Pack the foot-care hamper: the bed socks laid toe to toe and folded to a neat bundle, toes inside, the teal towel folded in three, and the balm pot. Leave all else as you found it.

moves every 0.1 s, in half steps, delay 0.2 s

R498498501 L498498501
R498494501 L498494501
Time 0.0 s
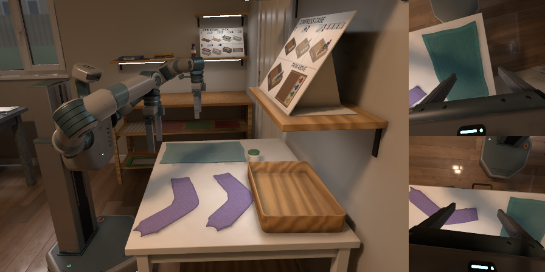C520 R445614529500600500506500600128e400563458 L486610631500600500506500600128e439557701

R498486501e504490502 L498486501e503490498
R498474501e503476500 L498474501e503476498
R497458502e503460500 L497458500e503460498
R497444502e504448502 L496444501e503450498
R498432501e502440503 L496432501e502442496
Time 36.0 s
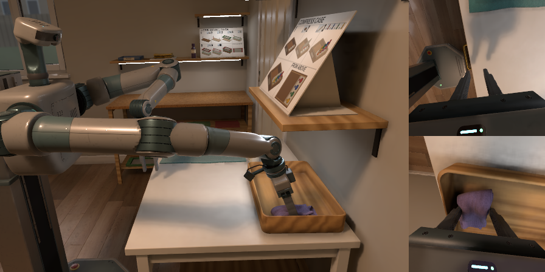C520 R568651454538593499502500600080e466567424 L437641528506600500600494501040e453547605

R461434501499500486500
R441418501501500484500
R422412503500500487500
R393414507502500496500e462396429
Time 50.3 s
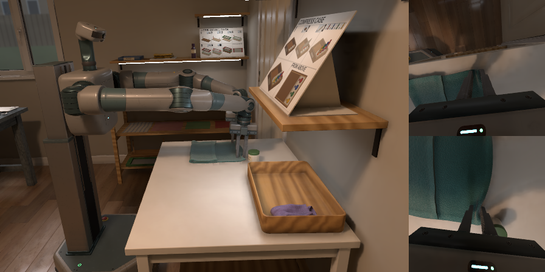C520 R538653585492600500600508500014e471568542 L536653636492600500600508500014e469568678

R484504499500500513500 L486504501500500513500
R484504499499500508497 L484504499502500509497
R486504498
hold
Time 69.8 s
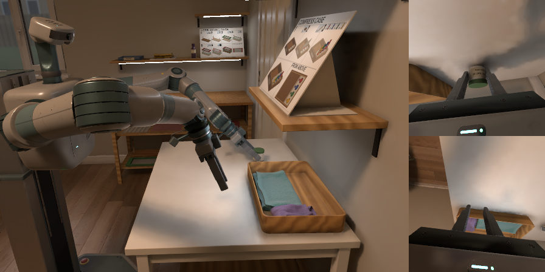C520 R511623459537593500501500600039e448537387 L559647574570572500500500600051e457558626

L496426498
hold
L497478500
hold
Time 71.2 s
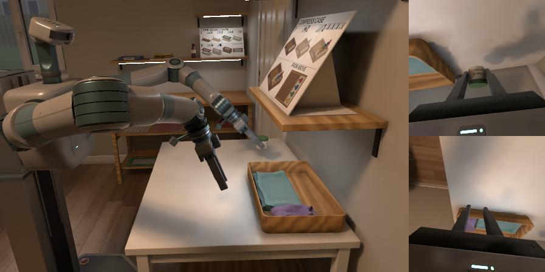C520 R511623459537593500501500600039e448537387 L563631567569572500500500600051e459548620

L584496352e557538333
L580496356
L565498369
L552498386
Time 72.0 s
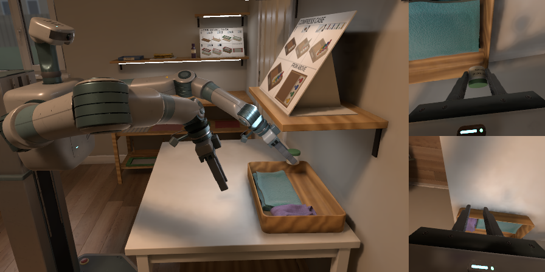C520 R511623459537593500501500600039e448537387 L586632524569572500500500600051e474559574

L504566475
L499576488
L497566500
L497550502
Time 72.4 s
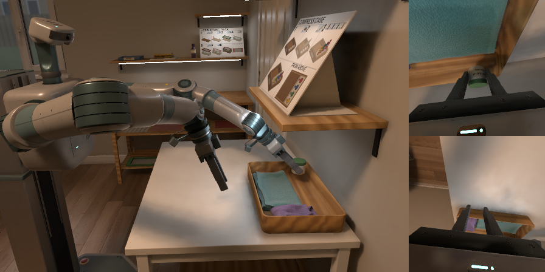C520 R511623459537593500501500600039e448537387 L589639516569572500500500600051e474566563

hold
L496510501500500500525
L494500502
L491496502
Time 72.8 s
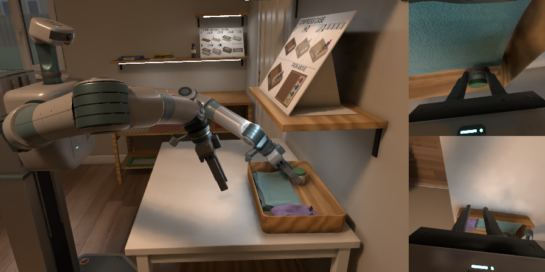C520 R511623459537593500501500600039e447537387 L589649515569572500500500600051e474573560

L490494503
L487486502
L474468502
Re504504502 L460444503e503440540
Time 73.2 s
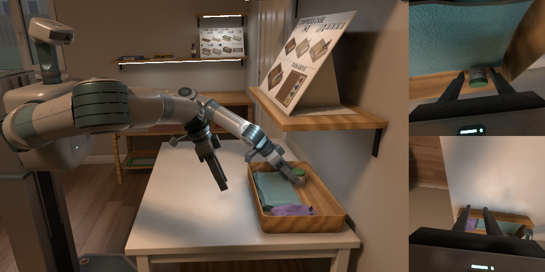C520 R511623459537593500501500600039e447537387 L589649515569572500500500600076e474573560

L437422502e499412558
L415410503e494398569
L389412505e487392577
L369418505e481398579
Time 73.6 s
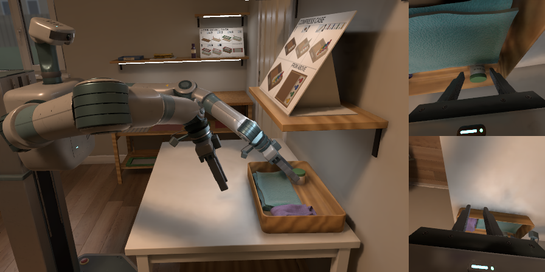C520 R511623459537593500501500600039e448537387 L584642515570572500500500600076e474564566

L353430507e477410580
L344442509e475422571
L347458509e477438560
L356472508e479450546
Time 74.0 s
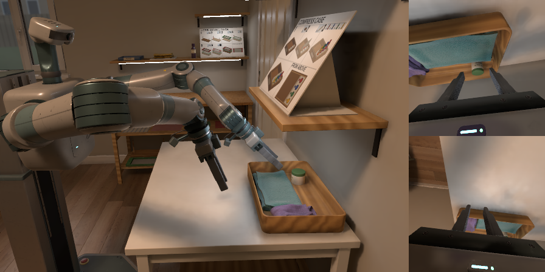C520 R511623459537593500501500600039e448537387 L565629516570571500500500600076e472547580

L368484506e483464535
L376490505e486472525
L394492504e490480520
L414494505e492484513
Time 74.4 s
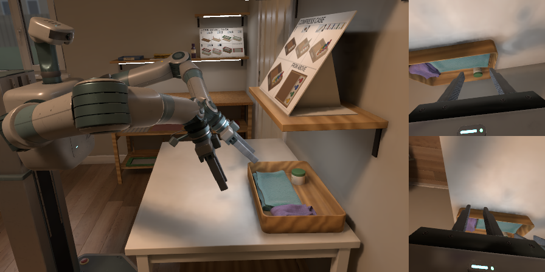C520 R511623459537593500501500600039e448537387 L542623517570571500500500600076e468537589

L445496503
L470498503
L488498501500500500500
L496498501
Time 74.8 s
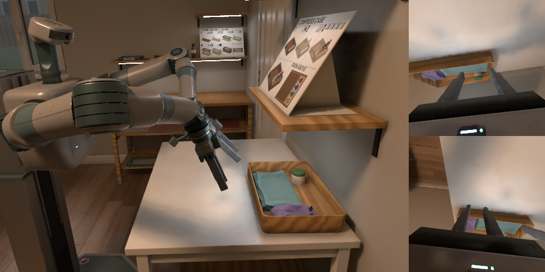C520 R511623459537593500501500600039e448537387 L527622517570572500500500600076e467534591

hold
hold
hold
hold
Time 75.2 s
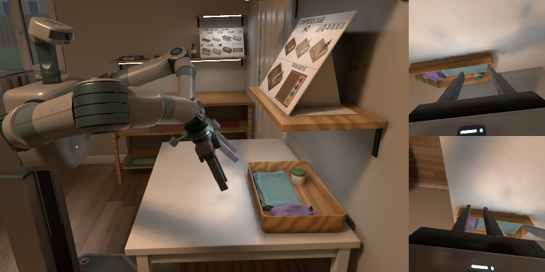C520 R511623459537593500501500600039e448537387 L526622517570572500500500600076e466534592

hold
hold
hold
hold
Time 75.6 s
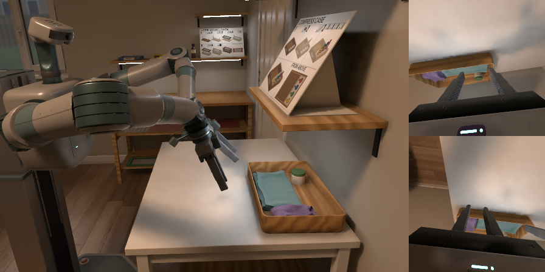C520 R511623459537593500501500600039e448537387 L526622517570572500500500600076e466534592

hold
hold
hold
hold
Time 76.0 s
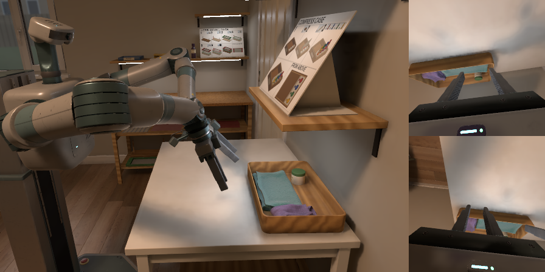C520 R511623459537593500501500600039e448537387 L526622517570572500500500600076e466534592

done
